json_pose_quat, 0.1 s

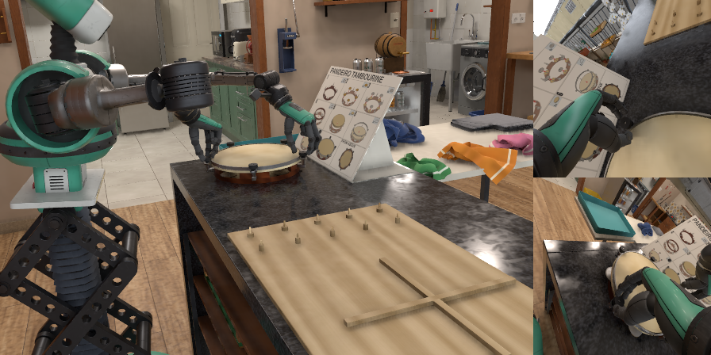R 358 82 67, 4 2 -100, 72 69 4, 16, tips 15 31 124, 24 61 125, 7 63 124, -10 43 56, -22 42 51. L 626 21 69, 3 -3 -100, -75 66 -4, 33, tips 15 -23 124, 24 -72 125, 6 -71 125, -10 -41 60, -22 -39 55. Base. Camera 258 -1365 444, 18 94 -30, 98 -20 -6
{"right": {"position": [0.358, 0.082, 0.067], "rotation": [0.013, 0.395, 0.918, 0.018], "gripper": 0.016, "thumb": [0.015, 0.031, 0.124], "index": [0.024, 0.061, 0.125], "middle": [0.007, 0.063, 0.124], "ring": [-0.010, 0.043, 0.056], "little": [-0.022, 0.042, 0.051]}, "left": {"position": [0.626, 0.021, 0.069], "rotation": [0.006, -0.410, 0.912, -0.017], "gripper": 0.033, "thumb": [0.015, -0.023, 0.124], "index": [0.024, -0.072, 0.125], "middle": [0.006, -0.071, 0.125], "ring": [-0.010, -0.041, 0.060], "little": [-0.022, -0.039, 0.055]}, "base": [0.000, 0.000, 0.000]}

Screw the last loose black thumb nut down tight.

{"right": {"position": [0.359, 0.082, 0.067], "gripper": 0.001, "thumb": [0.016, 0.045, 0.120], "index": [0.023, 0.055, 0.123], "middle": [0.006, 0.056, 0.121], "ring": [-0.010, 0.042, 0.056]}, "left": {"position": [0.625, 0.020, 0.069], "rotation": [0.005, -0.573, 0.820, -0.015], "gripper": 0.035, "thumb": [0.015, -0.022, 0.124], "ring": [-0.010, -0.039, 0.064], "little": [-0.022, -0.039, 0.057]}}
